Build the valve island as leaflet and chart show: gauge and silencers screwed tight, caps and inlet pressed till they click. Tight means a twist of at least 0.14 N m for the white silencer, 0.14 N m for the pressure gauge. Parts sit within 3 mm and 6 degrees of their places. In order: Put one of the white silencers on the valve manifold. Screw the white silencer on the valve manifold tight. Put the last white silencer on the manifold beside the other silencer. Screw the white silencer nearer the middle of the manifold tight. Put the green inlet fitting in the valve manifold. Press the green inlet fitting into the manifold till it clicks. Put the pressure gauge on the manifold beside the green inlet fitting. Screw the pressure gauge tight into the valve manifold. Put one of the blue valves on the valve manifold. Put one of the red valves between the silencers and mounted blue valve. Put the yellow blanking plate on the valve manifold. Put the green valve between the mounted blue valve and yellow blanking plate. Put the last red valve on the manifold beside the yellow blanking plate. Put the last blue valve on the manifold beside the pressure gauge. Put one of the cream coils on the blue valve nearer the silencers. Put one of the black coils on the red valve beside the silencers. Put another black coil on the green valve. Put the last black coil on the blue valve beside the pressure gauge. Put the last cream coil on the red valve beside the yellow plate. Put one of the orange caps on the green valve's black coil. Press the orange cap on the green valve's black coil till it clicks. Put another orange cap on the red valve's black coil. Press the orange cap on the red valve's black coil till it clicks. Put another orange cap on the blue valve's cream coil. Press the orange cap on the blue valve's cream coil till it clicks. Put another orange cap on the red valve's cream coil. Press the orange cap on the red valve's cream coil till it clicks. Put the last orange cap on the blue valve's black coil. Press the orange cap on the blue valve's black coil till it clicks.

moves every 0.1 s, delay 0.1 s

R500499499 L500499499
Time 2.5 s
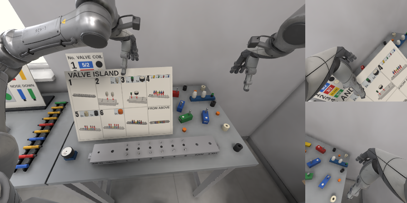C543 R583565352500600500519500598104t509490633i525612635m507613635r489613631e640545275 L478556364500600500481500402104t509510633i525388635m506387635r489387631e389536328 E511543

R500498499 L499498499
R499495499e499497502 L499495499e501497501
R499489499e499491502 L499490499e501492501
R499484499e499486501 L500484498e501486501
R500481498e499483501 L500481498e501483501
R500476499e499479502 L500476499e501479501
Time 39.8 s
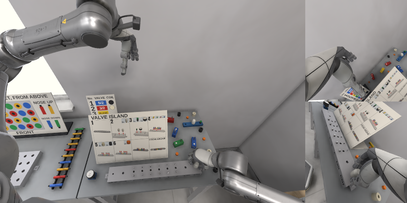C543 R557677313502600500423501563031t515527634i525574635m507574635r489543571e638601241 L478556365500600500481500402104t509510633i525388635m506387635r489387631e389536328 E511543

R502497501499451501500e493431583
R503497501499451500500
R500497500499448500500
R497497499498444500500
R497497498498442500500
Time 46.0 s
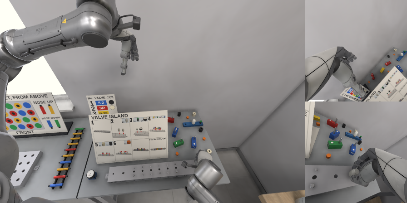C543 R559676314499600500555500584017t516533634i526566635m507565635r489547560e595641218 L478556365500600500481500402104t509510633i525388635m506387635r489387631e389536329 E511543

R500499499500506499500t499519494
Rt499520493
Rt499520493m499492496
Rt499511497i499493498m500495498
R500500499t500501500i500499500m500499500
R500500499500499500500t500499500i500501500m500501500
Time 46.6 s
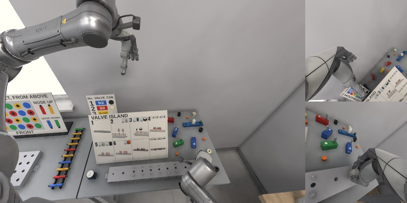C543 R559676313500600500563500578017t516532634i526566636m507565635r489547560e587644219 L478556365500600500481500402104t509510633i525388635m506387635r489387631e389536328 E511543

R500500499500497500500m500501500
R500501499500490500500t500499500i500501500m500501500
R500500499500477500500i500501500m500501500e536485498
R501500499500463500500t499496500i500505500m500505500
R501499499500452501500t499495500i500506500m500508500r500498505
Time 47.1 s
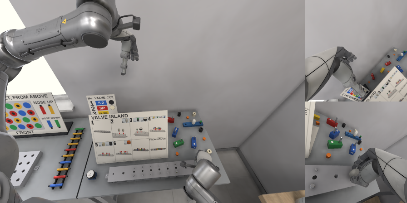C543 R559676313501600500544500590022t515530634i526568636m507568636r489547560e594642218 L478556365500600500481500402104t509510633i525388635m506387635r489387631e389537328 E511543

R501499498500446501500t499496500r500497507e576452512
R501498498500444501500t500499500m500503500r500497507
R500499498500443502500t500501500r500499506
R500499499500443502500
R501498499499444502500r500500503
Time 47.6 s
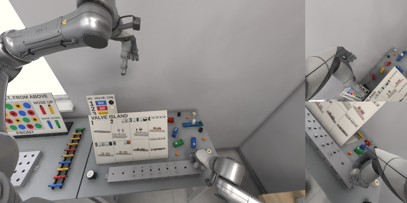C543 R558677313502600500451501587031t515527634i526574636m507575635r489544569e627618227 L478556365500600500481500402104t509510633i525388635m506387635r489387631e389537329 E511543

R501498500499447502500
R501497500499449502500
R502498500499452501500
R503497500499455500500
R502497500499454499500e477462564
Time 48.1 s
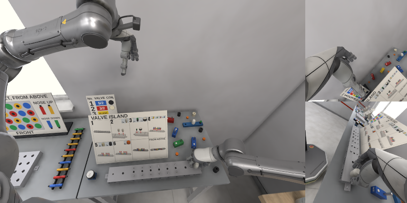C543 R558677313501600501403500523031t515527634i526574636m507574635r489544571e641582261 L478556364500600500481500402104t509510633i525388635m506387635r489387631e389536328 E511543

R500497500498450500500
R497497498497446500500
R497497498498444500500e466505541
R498498499499443499500
R499498500499443499500
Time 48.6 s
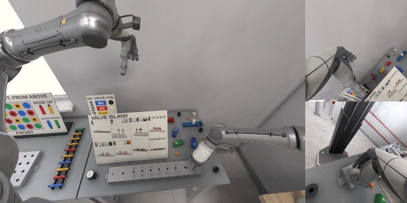C543 R559676313499600502427501432031t515527634i526574636m507574635r489544571e629573285 L478556364500600500481500402104t509510633i525388635m506387635r489387631e389536328 E511543

R499498499499443498500e459502537
R499499499499443498500
R499499499499443498500
R499499499499443498500e463497526
R500499499500448498500
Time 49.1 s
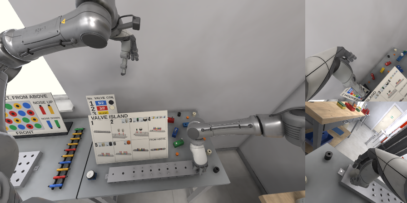C543 R559676313499600500518500402031t515527634i526574636m507574635r489544571e612574301 L478556364500600500481500402104t509510633i525388635m506387635r489387631e389536328 E511543

R500499499500454499500
R500499499500468499500
R500499499501484499500
hold
hold
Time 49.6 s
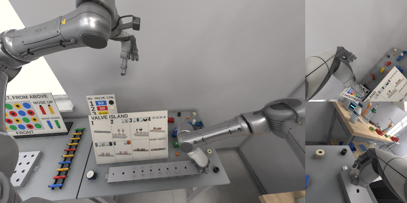C543 R559676313500600500568500427031t515527634i526574636m507574635r489544571e602572308 L478556364500600500481500402104t509510633i525388635m506387635r489387631e389536328 E511543

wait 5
R501499499t500502500i500496500m500498500
R501499498500501500500t501505500i500494500m500495500
Rt501505500i500493500m500495500
R501498498t501505500i500493500m500495500
R501498498500501500500t500499500i500493500m500495500
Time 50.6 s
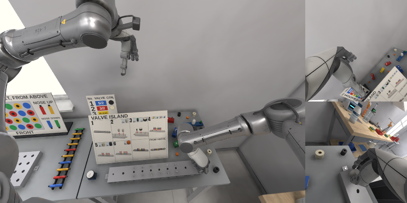C543 R559676313500600500567500426024t515530635i526569636m507570635r489544571e602572308 L478556364500600500481500402104t509510633i525388635m506387635r489387631e389536328 E511543

R501499498500502500500i500493500m500495500
R501500498500504500500t500500499i500498499m500495500
R500499499500507500500m500495500
R500499500500519500500m500494500e505501497
R500499500500531500500t501509498i499494498m500497498
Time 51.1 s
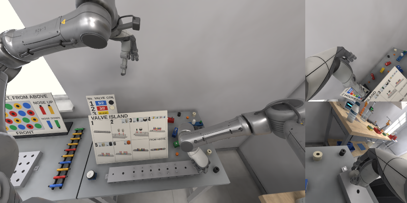C543 R559676313500600500563500422020t515528634i526564636m507564636r489544571e603573307 L478556364500600500481500402104t509510633i525388635m506387635r489387631e389536328 E511543

R500500499500543501500t502520495i498488497m499492495r500500497
R500500500501550501500t503531490i496483494m499486492e526504482
R501499499500554501500t503532489i496483494m499485492r500500497
R501499499500554501500t503531488i496483493r500500497
R502500500500554501500t503531488i497482493r500500497e534502471
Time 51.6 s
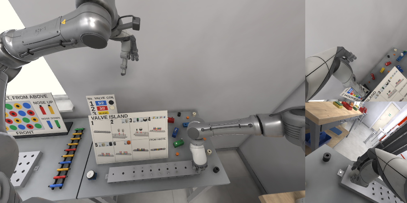C543 R558676312501600500494500400016t515531634i526563636m507563635r489544568e614574300 L478556364500600500481500402104t509510633i525388635m506387635r489387631e389536328 E511543

R502500499501554500500t503530489r500500497
R502500499501554500500t503530489m499485492r500501497
R503500499501555501500t503530489r500501497e533497464
R504500499501555501500t503530489r500501497
R504500499501554501500t503530489r500501497
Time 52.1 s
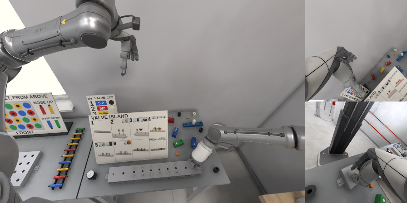C543 R558676313501600500415501447015t515531634i528562636m506564635r489545563e631573284 L478556364500600500481500402104t509510633i525388635m506387635r489387631e389536328 E511543

R503500498501551501500t502529489m500484492e525510456
R502500497501547501500t502528489r500501499e523531442
R502500497501547501500t502528489r500501499
R501500496501549501500t502529489
R501500496501552501500t502529489
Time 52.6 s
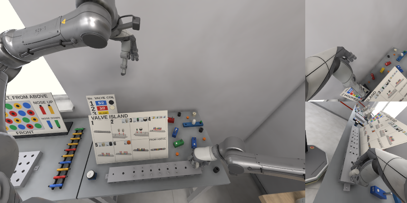C543 R558676313501600499405501532015t516532634i528562636m508565636r489546560e642583259 L478556364500600500481500402104t509510633i525388635m506387635r489387631e389536328 E511543

R501500496502554500500t502529489m497483491
R501500496502555499500t503528489
R501500497501555499500t503528489
R501500497501555499500t502528489i494481492
R501500497500555499500t502528490
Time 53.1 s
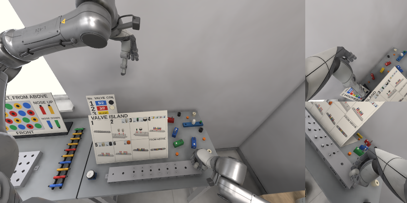C543 R558676313499600500469500595014t516533634i528563636m505564635r489546560e627618225 L478556364500600500481500402104t509510633i525388635m506387635r489387631e389536328 E511543

R501500497500552499500t502527490
R501500497500546499500t502527489i494480491e435538497
R502500497500533498500t502527490m501483492
R503500497500518498500t502527490i494482492m501481491
Rt502526490
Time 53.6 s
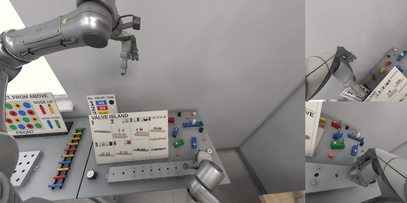C543 R559676313499600501546500589014t516533634i528560635m505566635r489546560e597640218 L478556364500600500481500402104t509510633i525388635m506387635r489387631e390536328 E511543

Rt502527490i494484493
Rt502527490m498482492
Rt501514496i498491497m499490496
R504501496t500501500i500499500m500499500
Rt500499500i500501500m501500500
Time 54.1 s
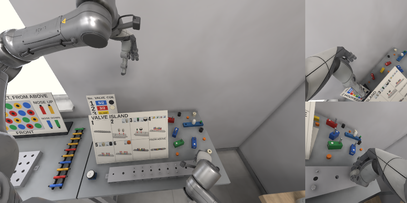C543 R558676313500600501551499586015t516533634i527561636m508567636r489546560e595641218 L478556364500600500481500402104t509510633i525388635m506387635r489387631e390536328 E511543

R504502497m501500500
R503499498t500499499i499500499m500500499
R502494498499500500500t500499500m500501500
R501485498t499495500i499502499m499504500r500500501
R501474499t499492500i498508498m499507499r500498505
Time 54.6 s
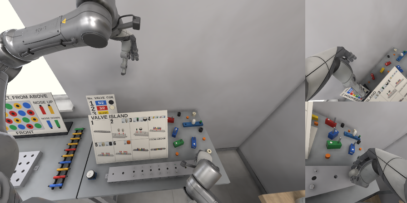C543 R559675313500600500551500586021t515531634i528567636m508569636r489546560e594641218 L478556364500600500481500402104t509510633i525388635m506387635r489387631e389536328 E511543

R501467505i498511498m499506499r500497507e501499518
R503466514t500497500i498509499r500497507e501498528
R505470528t500501501i499504501r500499506e500497539
R508475541i500500501r500500504e499496547
R510481550i500499501e500493551
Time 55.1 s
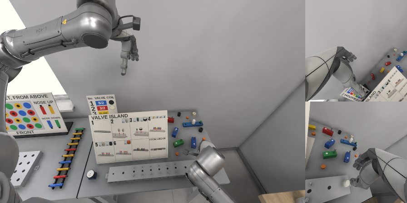C543 R560661319500600500551500586036t514524634i525577635m507576635r489543568e594641229 L478556365500600500481500402104t509510633i525388635m506387635r489387631e389537329 E511543

R511486554r500500502e500490550
R511490555r500500501e499488547
R511493555e498487545
R511496556e498485543
R511499556e497483542
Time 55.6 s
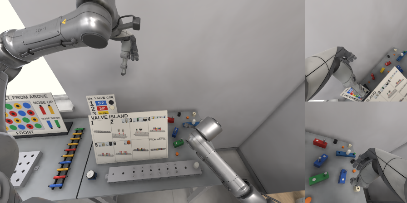C543 R566655349500600499551501586034t514525635i526576636m507576635r489543571e594636253 L478556364500600500481500402104t509510633i525388635m506387635r489387631e389536328 E511543

R511501556e496482540
R511504556e494481539
R511509553e492481536
R511514549e490483532
R509520539e489487525
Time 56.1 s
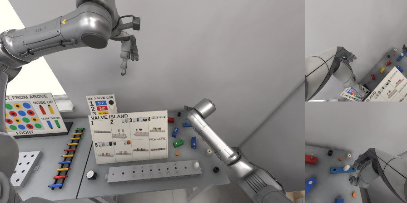C543 R572658378500600498551501586034t514525635i526576636m507576635r489543571e591627274 L478556364500600500481500402104t509510633i525388635m506387635r489387631e389536328 E511543

R506525526e490493516
R504524513
R502519504
R500511500
R500505498
